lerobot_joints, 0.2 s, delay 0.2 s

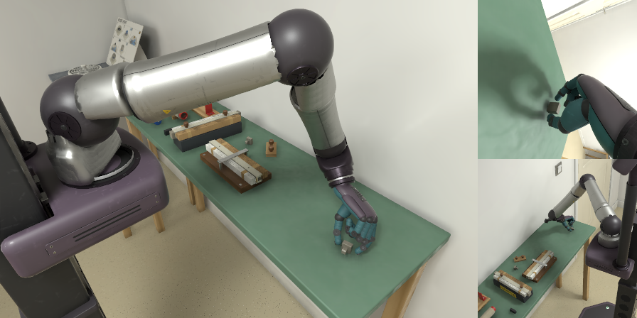R joints 43 75 34 85 86 -77 -74, 454 -292 19, -49 -10 -86, 20 -98 0, 18, tips 15 24 124, 16 71 125, 6 44 74, -10 40 66, -21 39 59. Torso joints 831. Base. Camera -29 -531 594, 50 66 -56, 77 -63 -5
{"j1.pos": 43.3, "j2.pos": 75.2, "j3.pos": 34.5, "j4.pos": 84.6, "j5.pos": 86.5, "j6.pos": -76.7, "j7.pos": -73.7, "grip.pos": 19, "thumb_x.pos": 15.3, "thumb_y.pos": 24.0, "thumb_z.pos": 123.9, "index_x.pos": 15.7, "index_y.pos": 70.6, "index_z.pos": 124.6, "middle_x.pos": 6.1, "middle_y.pos": 43.5, "middle_z.pos": 74.2, "ring_x.pos": -9.8, "ring_y.pos": 40.3, "ring_z.pos": 65.8, "little_x.pos": -21.1, "little_y.pos": 39.0, "little_z.pos": 59.0, "t1.pos": 831.0, "forward.pos": 0.0, "left.pos": 0.0, "turn_left.pos": 0.0}

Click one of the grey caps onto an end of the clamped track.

{"j1.pos": 43.3, "j2.pos": 75.3, "j3.pos": 34.4, "j4.pos": 84.6, "j5.pos": 86.4, "j6.pos": -76.6, "j7.pos": -73.5, "grip.pos": 11, "thumb_x.pos": 15.2, "thumb_y.pos": 27.4, "thumb_z.pos": 124.2, "index_x.pos": 15.2, "index_y.pos": 63.0, "index_z.pos": 125.0, "middle_x.pos": 6.0, "middle_y.pos": 43.8, "middle_z.pos": 74.4, "ring_x.pos": -9.8, "ring_y.pos": 40.4, "ring_z.pos": 65.9, "little_x.pos": -21.0, "little_y.pos": 39.1, "little_z.pos": 59.4, "t1.pos": 831.0, "forward.pos": 0.0, "left.pos": -0.2, "turn_left.pos": 0.0}
